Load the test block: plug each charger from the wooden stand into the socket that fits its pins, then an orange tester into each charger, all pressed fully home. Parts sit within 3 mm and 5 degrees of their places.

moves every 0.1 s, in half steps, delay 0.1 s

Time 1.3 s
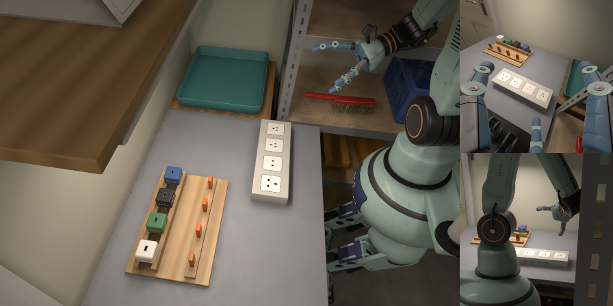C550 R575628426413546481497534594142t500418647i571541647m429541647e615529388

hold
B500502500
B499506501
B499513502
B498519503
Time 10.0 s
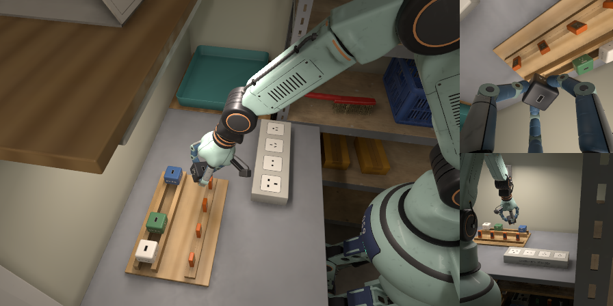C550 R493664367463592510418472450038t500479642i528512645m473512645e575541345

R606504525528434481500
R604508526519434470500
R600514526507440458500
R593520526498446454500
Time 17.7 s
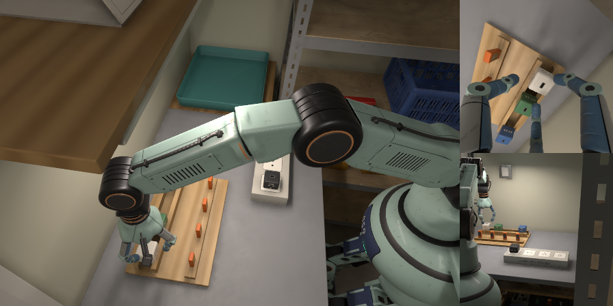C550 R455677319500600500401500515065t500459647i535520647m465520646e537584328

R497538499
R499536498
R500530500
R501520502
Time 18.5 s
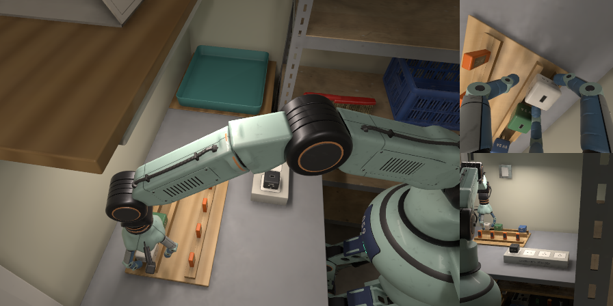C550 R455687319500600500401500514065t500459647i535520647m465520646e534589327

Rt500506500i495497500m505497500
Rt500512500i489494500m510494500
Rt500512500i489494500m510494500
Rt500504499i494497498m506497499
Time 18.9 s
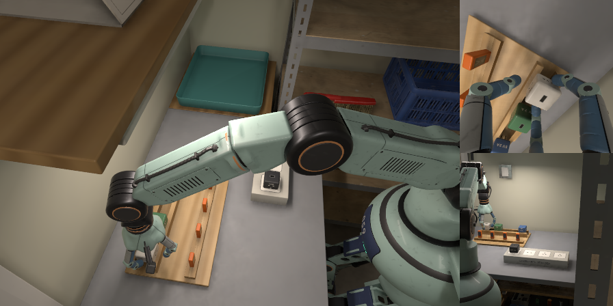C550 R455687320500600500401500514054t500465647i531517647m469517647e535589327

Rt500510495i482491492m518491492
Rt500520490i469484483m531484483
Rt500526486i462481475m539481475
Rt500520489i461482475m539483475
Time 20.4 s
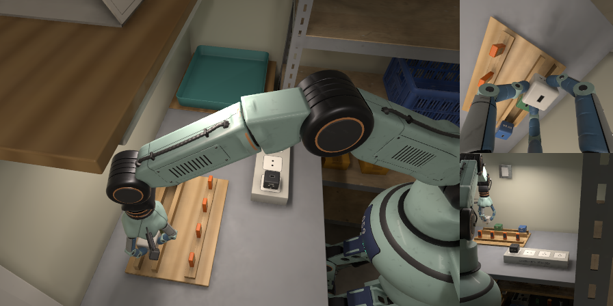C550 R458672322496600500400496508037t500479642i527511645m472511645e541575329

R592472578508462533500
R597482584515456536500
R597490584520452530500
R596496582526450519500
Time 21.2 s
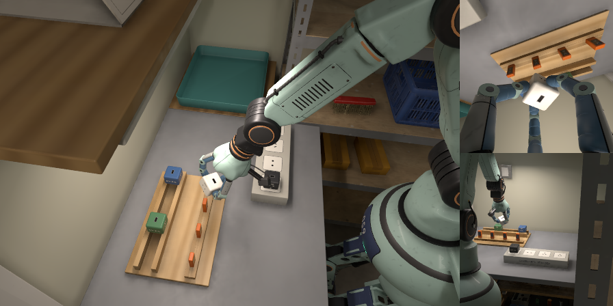C550 R497663357461592507425473440037t500479642i527511645m472511645e577539342

R592506587522450475500
R590510583514452466500
R588512587506454459500
R587516585497456457500
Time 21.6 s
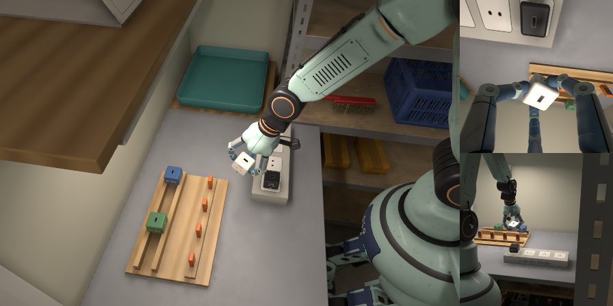C550 R520664378476597508455496411037t500480642i527511645m472511645e585536349

R580526578493462465500
R569534568491470473500
R548544548494480483500
R528550527497486490500
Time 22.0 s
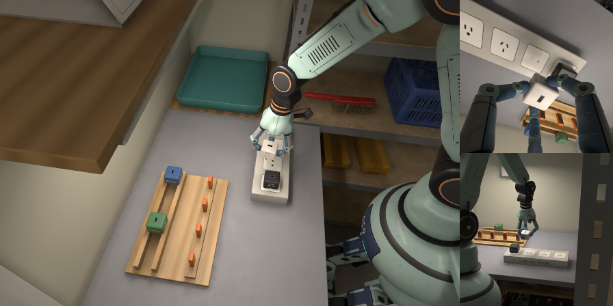C550 R537670394497600499480498402037t500480642i527511645m472511645e581541359

R512540512t500516492i460485474m541486475
R502526503
R500514500
R500506500
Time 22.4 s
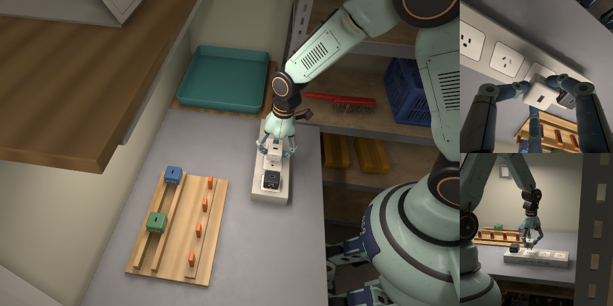C550 R539678396500600498484498401037t500480642i527511645m472511645e577544363

hold
hold
hold
R502504499500498500500
R502510499
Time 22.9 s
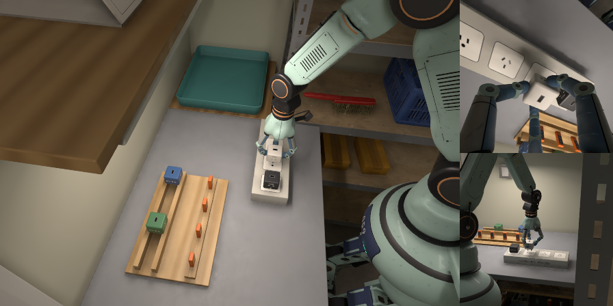C550 R540679396500600498485498401037t500480642i527511645m472511645e577544363

R502510499501500502500
R500508500i459486473m541486474
R500508500
R500508500
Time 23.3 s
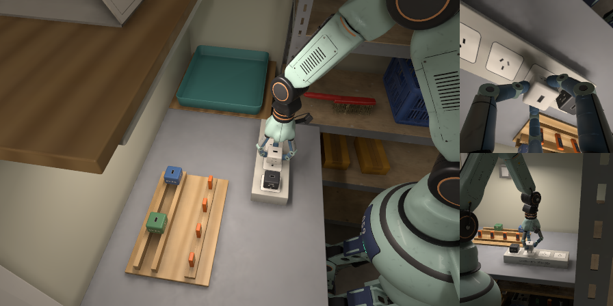C550 R540681396499600498485498401037t500480642i527512645m472511645e576545364

R500508500
R500508500t500515493
R500508500
hold
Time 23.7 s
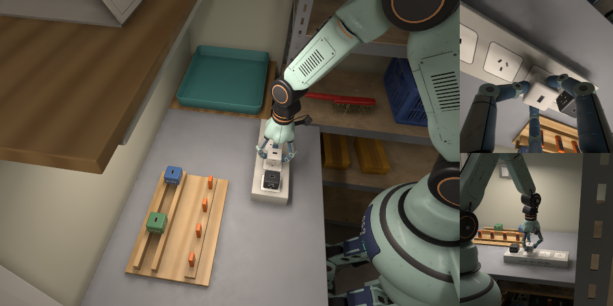C550 R540682396499600498485498401037t500480642i527512645m472511645e575546364

hold
R500508500
R500516500
R500520500
R500518500
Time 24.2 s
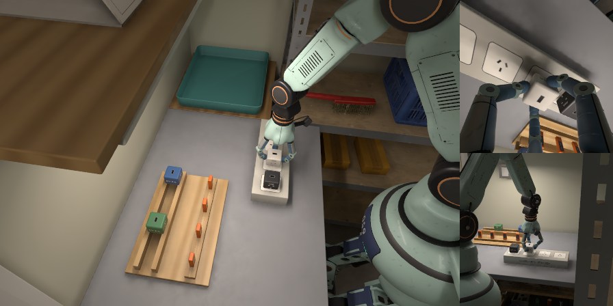C550 R540684396499600498485498401037t500480642i527512645m472511645e574547365

R500518500
R500522500t500514493i460487475m542487474
R500524500t500518490i463483477m538483477
R500520500
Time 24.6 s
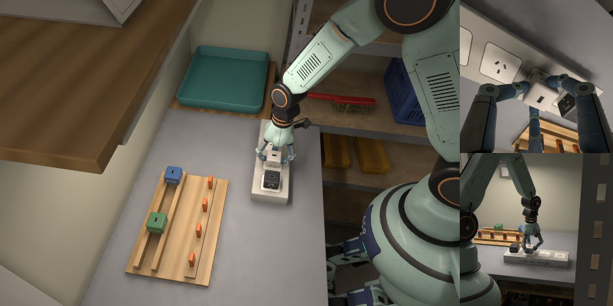C550 R540686396499600498485498401037t500480642i527512644m472511645e573548366

hold
hold
hold
R502510499
R502504499
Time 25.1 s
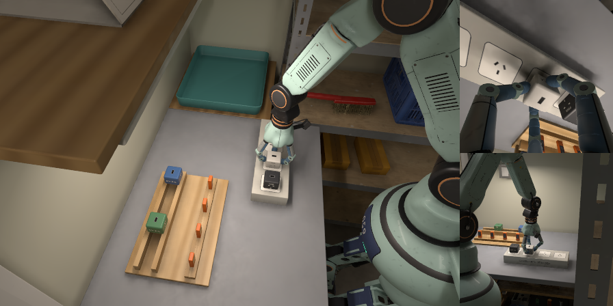C550 R540686396499600498485498401036t500481641i527511644m472510645e573548366

R502500499
R502498499
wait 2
Rt500509496i479491491m521491491
R502500499t500501500i499500500m501500500
Rt500498500i502501500m499501500
R500496500t500496500i503502500m497502500
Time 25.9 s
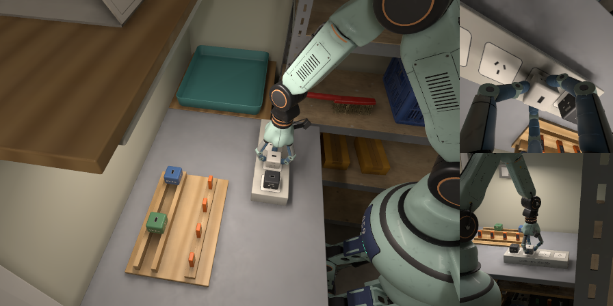C550 R540686396499600498485498401040t500479642i529511645m470511645e573548366

R500478500t500488502i507505501m494505501
R495456499501502502500t500484503i507508501m494508500
R466442490505518509500t500487504i504506501m497507501
R432440480508536516500i501504501
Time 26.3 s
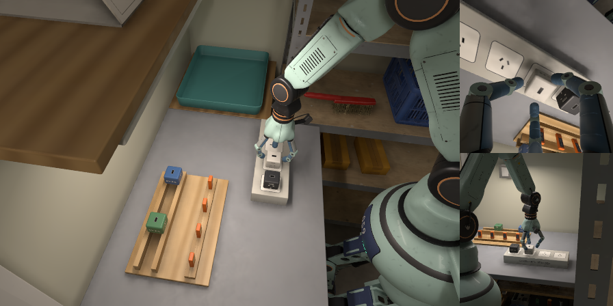C550 R537678395496600500479499402061t500463645i535518646m464518646e577544361

R408452476509550527500t500497502
R398470475510558536500
R398484475500564535500t500499500
R398492475490568530500t500499500
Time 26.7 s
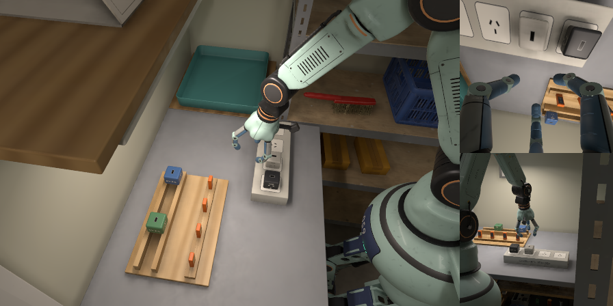C550 R515670390477597511440495420064t500460647i535520647m464520647e577542354

R397496476482570520500
R395500477477570512500
R394504475473568502500
R395508477473566491500
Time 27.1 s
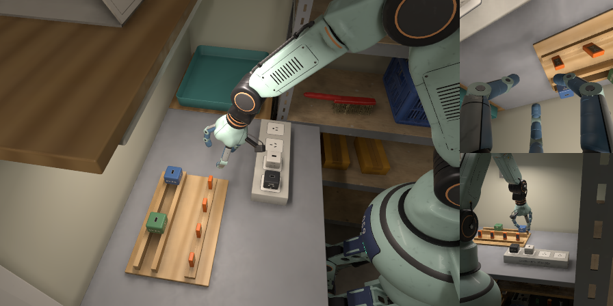C550 R495669386474596511412481457065t500460647i535520647m464520647e570546354

R390512478473564479500
R393518478476558472500
R409518481485544476500
R428516485492532484500
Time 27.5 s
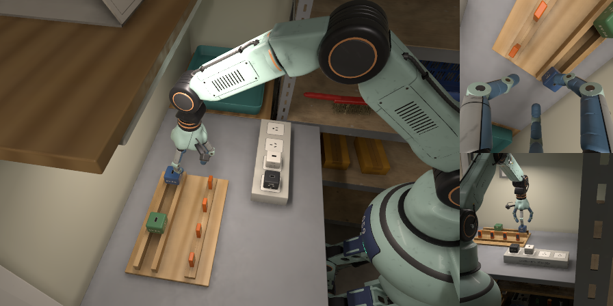C550 R470673380496600501400496507065t500460647i535520647m464520647e547570356

R457518491496518493500
R482520497
R495512499501502502500
hold
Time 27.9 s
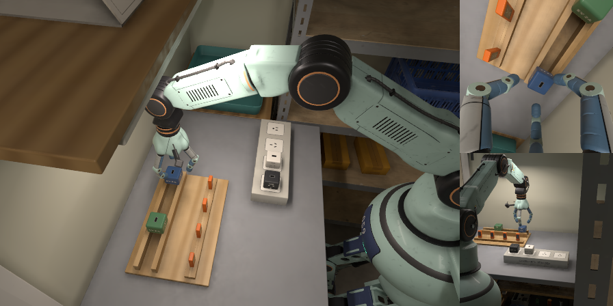C550 R464677379500600500401500515065t500460647i535520647m464520647e542579356

hold
hold
R501514502498500501500
R501530502
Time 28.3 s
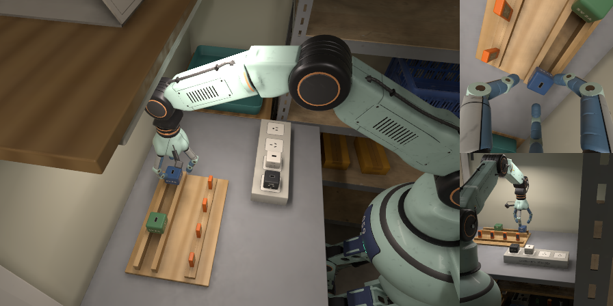C550 R464678378499600500401499516065t500460647i535520647m464520647e541580356

R499538503
R498538501
R500530500
R500518500500500500500
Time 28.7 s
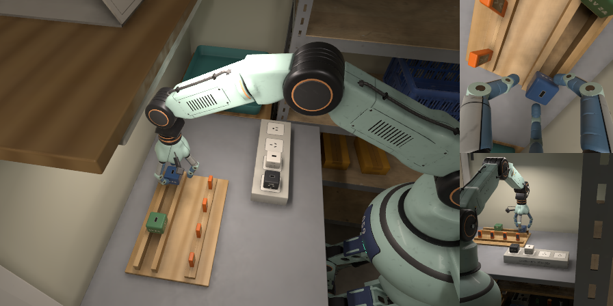C550 R464686379499600500401499516065t500460647i535520647m464520647e540584357

R502510499
R500504500
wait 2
Rt500506500i495497500m505498500
Rt500512500i489494500m511495500
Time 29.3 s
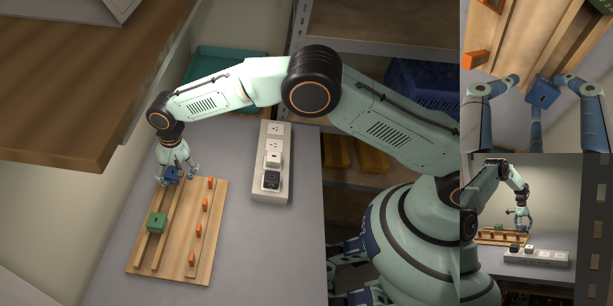C550 R464687379500600500401500516064t500460647i535520647m465520647e539584357

Rt500512500i489494500m510494500
Rt500504499i495498499m505497499
Rt500510495i483492493m517491493
Rt500520490i470485484m530484484
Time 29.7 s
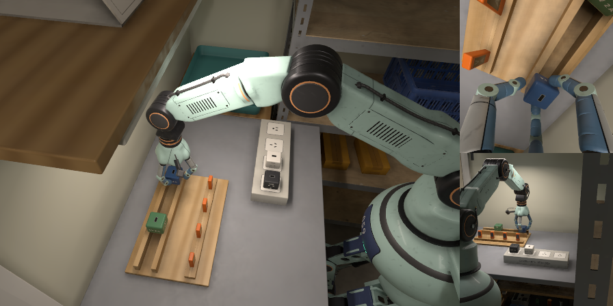C550 R464687379499600500401500516047t500472647i529515647m470516647e539584357

Rt500525486i463481475m538481476
Rt500521488i461482474m539482475
Rt500520489i462482475
Ri462483476m539483476
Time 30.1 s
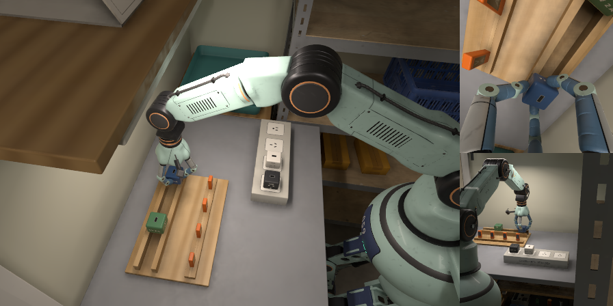C550 R464687379500600500401500516038t500479642i527512645m472511645e539584357

hold
Rm539484476
hold
R500496500
R500476500
R504450500500498500500
R519424507503490505500
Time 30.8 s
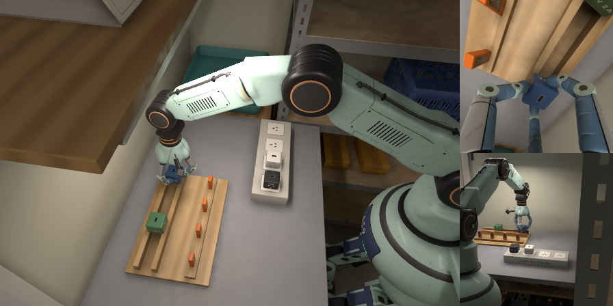C550 R464683379500600500401500516038t500479642i527511645m472511645e541581357

R539408518506480513500
R568424531512466523500
R592450540521456531500
R606472543529448532500
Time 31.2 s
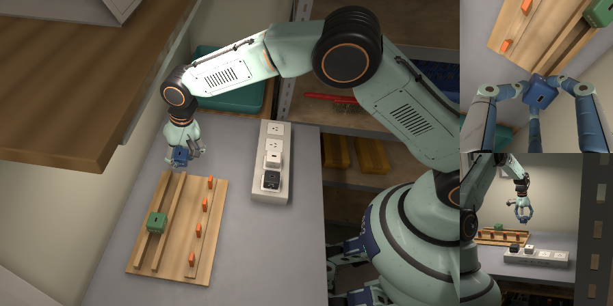C550 R472668383489599504401489500038t500479642i527511645m472512645e552563356

R612484546534442526500
R614494550537436510500t500519490i461484475m540485475
R615498552536432494500
R617502553532432480500
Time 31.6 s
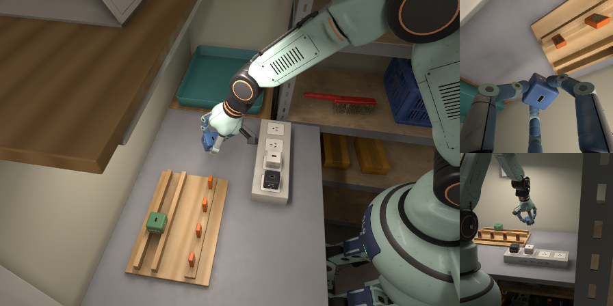C550 R496663394465592516415476454038t500479642i527512645m472512645e573544354

R615504554526432470500
R610510555511434461500
R606518555495440454500
R597528551485446455500
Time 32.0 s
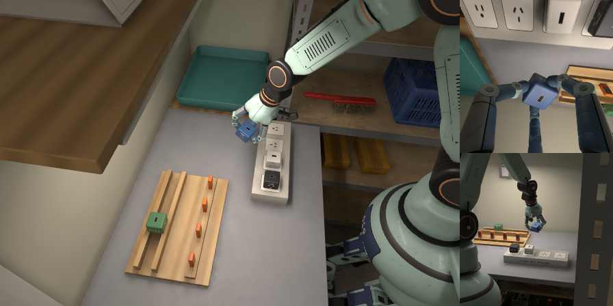C550 R524664407477596514452502412038t500479642i527512645m472512645e583540359

R589536547482454462500
R566544535486466473500
R539550521492478486500t500518491i460485476
R518544510496490493500
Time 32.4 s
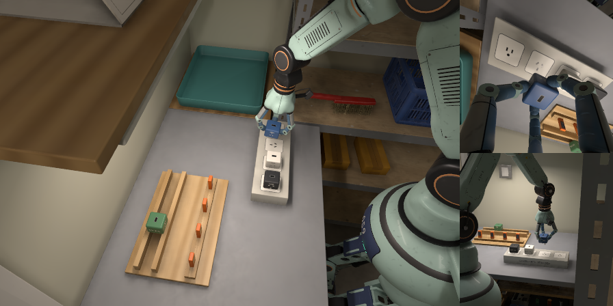C550 R541673415498600499482499402038t500479642i527512645m472512645e579546370

R507530503
R500516500
R500506500
R500502500
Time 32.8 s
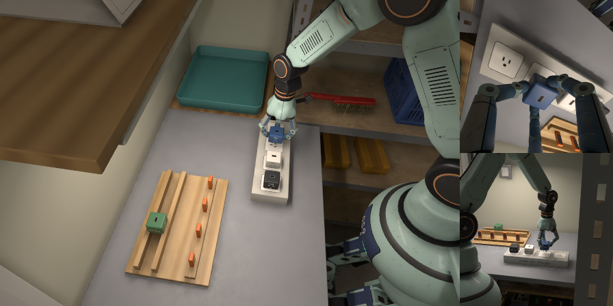C550 R543678416500600498484498401038t500479642i527512645m472512645e578548373

hold
hold
R500500500500498500500
R500502500496498500500
R502506499489498502500i460485475m541485474
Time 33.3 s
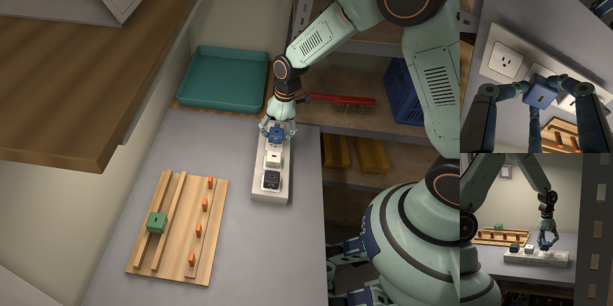C550 R543679415500600498485498401038t500479642i527512645m472512645e577549373

R501510502492498502500
R501510502
R500508500
R501508497
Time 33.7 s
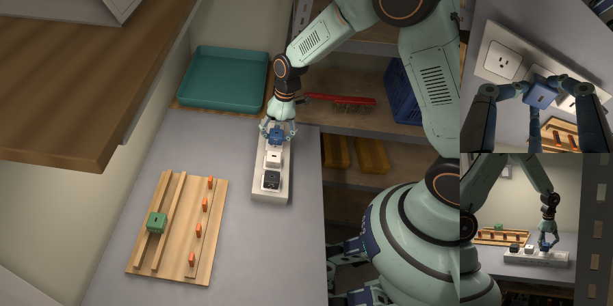C550 R543680416499600493486493401038t500479642i527512645m472512645e577550375

R500510500
R500510500t500517492
R500506500
hold
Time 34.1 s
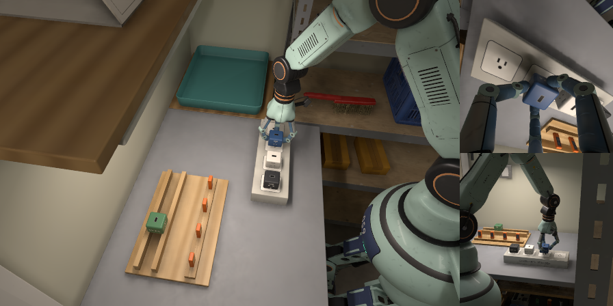C550 R543682415499600493486493401038t500479642i527512645m472512645e576551376

hold
R500508500i459486474m541485473
R500516500
R500520500
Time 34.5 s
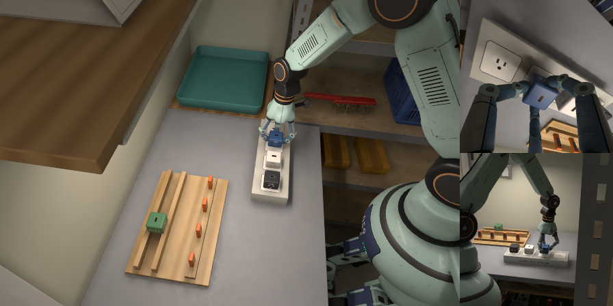C550 R543684415499600493486493401038t500479642i527512645m472512645e576552376

R500520500
R500520500
R500524500t500516492m540486475
R500524500t500520489i463482476m537482477
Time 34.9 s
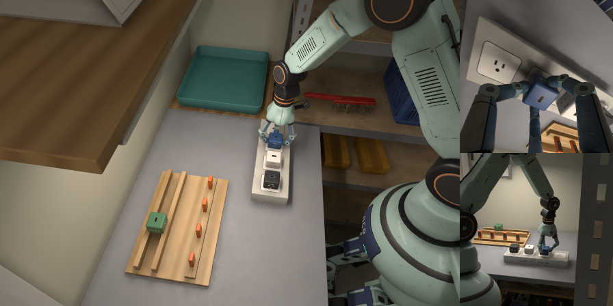C550 R543686415498600493486493401038t500479642i527512645m472512645e575553378

R500520500
R500520500
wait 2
R499508498
R501502497t500517492i463484478
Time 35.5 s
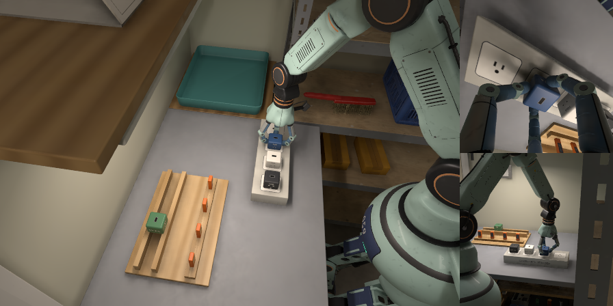C550 R543687416498600494486493401036t500481641i527511644m472511644e574554378

R501498497
R499496498
Rt500518490i463484477m538485477
hold
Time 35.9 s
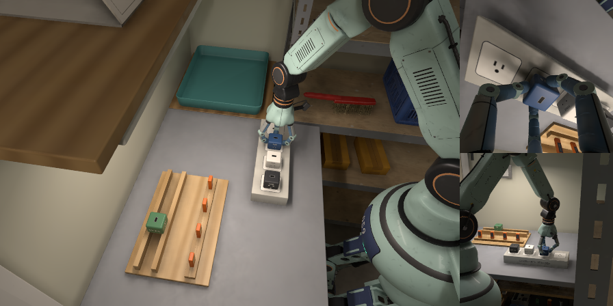C550 R543686416499600494486494401036t500480641i527510644m472510644e575553377

hold
Rt500510495i479491491m521491491
R502500499t500500501i499500500m500499500
Rt500498500i502501500m498501500
R499496498t500496500i503502500m497502500
R499476498t500488501i507506500m494506500
R497454495500502500500t500483503i507509501m494508501
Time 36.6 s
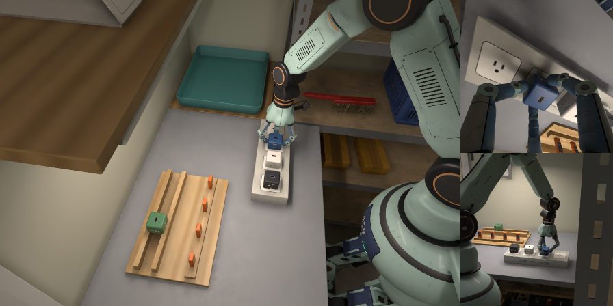C550 R543686415499600493486493401043t500477642i530511645m469511645e575553377

R474442473502512503500t500487503i504507501m497506501
R446442449508524509500t500493502m500504501
R425456431514534515500t500498502i500501501
R416472420515540524500t500499501
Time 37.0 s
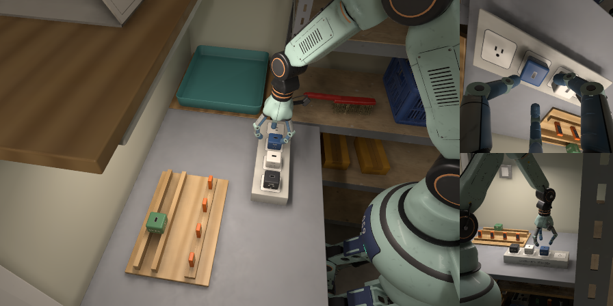C550 R534673408493600499473497404064t500461646i535520646m465519646e578544364

R411484416510546529500m500501500
R411488416504552530500t500499500
R409492415495554526500
R406496414486556523500
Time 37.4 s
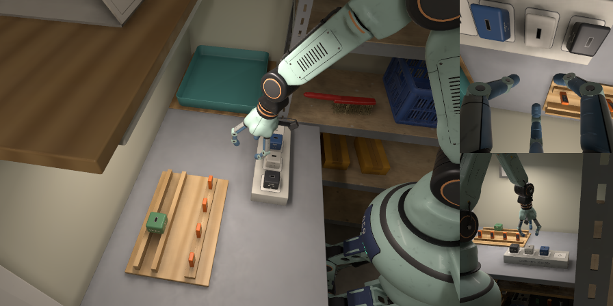C550 R517670392478597511445497416064t500460646i535520647m465520646e578541355

R405500417479556515500
R405502417474556511500
R404502415474556504500
R405504417474554495500
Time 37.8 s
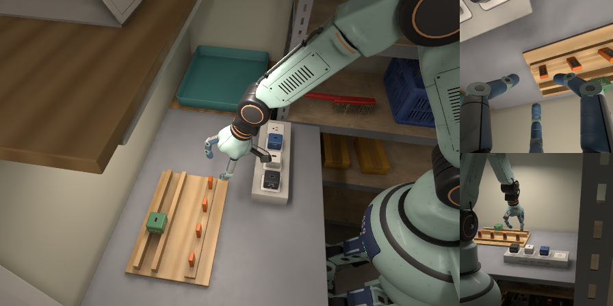C550 R497669374471595510417480448065t500460646i535520647m465520646e570544349

R405508417475552485500
R405510420479550477500
R405512420484546474500
R410514421490540476500
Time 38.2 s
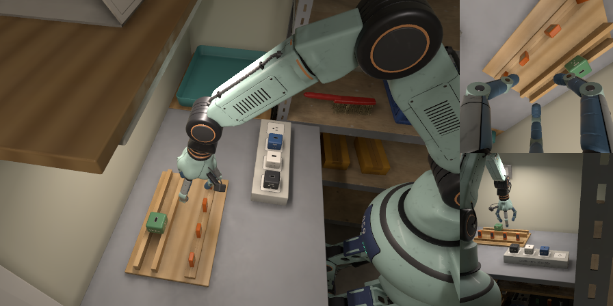C550 R476671355484599503402485489065t500460646i535520647m465520646e555556344

R427516434494528483500
R444516450497520490500
R466516471498512497500
R484518489
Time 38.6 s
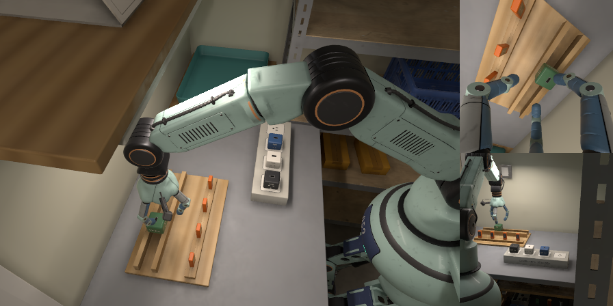C550 R459674340500600501401500515065t500460646i535520647m465520646e539578337

R495512496
hold
hold
hold
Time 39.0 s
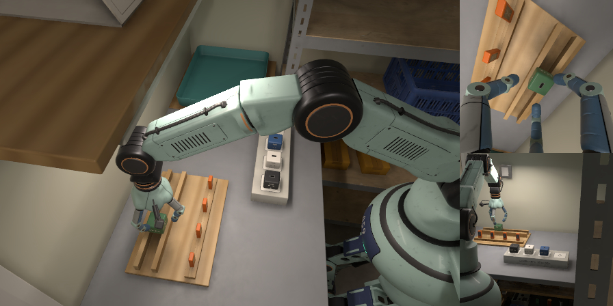C550 R458677339500600500401500515065t500460646i535520647m465520646e539579337

R499516503
R499532503
R498540501500498500500
R498538501
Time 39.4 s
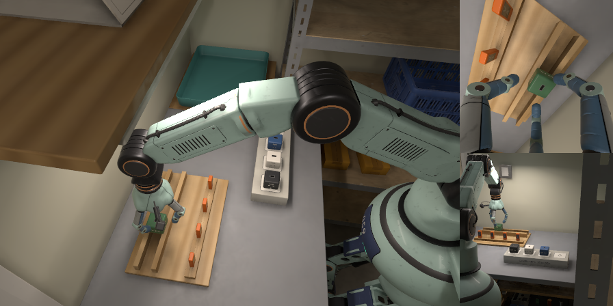C550 R458681339500600500401500515065t500460646i535520647m465520646e537582337

R500532500
R500520500
R500510500
hold
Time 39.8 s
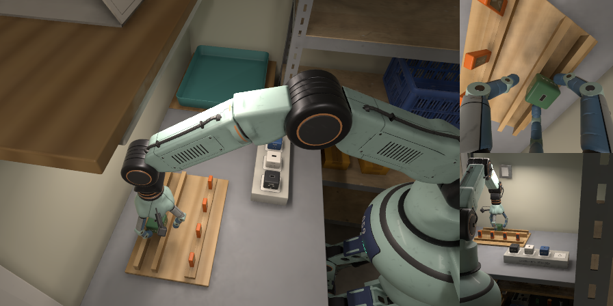C550 R458687339500600500401500514065t500460646i535520647m465520646e536584337

hold
hold
Rt500512500i489495500m510494500
hold
Rt500511500i490495500m510494500
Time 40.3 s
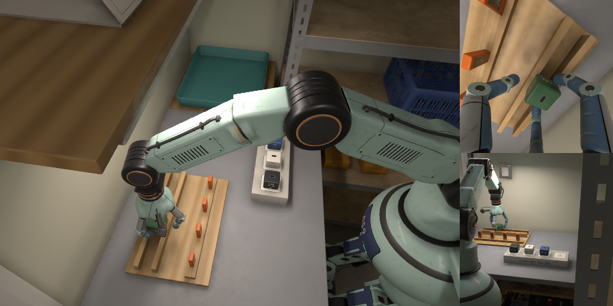C550 R458687339500600500401500514060t500462647i533519647m467519646e536584337

Rt500505498i491495496m509496497
Rt500514493i477487488m523488489
Rt500523488i465481478m535482479
Rt500521488i463483477m537483477
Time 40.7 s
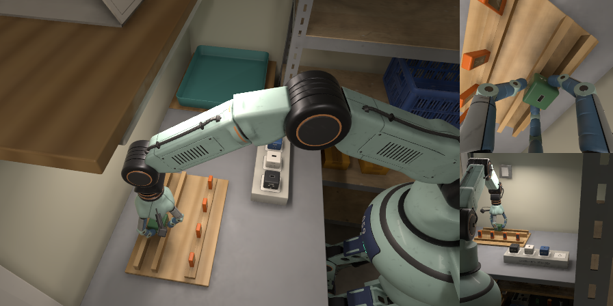C550 R458687339500600500401500514041t500476644i528512646m471512646e536584337

Rt500521489i461484476m538483476
Rt500520489m538483476
hold
hold
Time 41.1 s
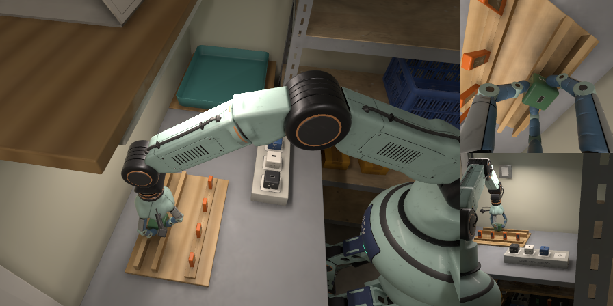C550 R458687339500600500401500514038t500479642i527511645m472511645e536584337

R500476500t500519490m539484476
R504448502
R516422514501494502500
R529410532501486506500
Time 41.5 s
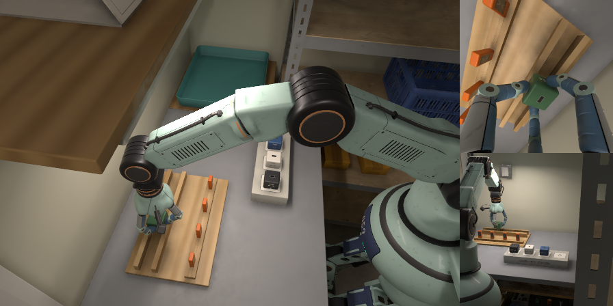C550 R459680340499600500401499514038t500479642i527511645m472511645e539578338

R553424557502478515500
R575452578507470524500
R587474590512464528500
R589484593518460529500
